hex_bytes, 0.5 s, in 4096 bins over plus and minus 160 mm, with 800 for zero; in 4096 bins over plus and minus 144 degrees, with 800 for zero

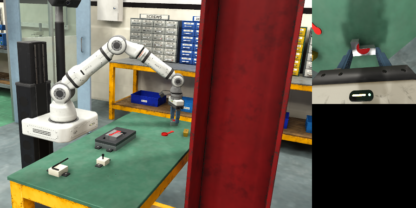R 132 543 1666, -1 100 0, -34 0 94, 59. Base. Camera 573, 1 27 96, 100 -5 0

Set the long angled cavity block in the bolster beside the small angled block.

8787C25A78117DB7EE8D0800800800
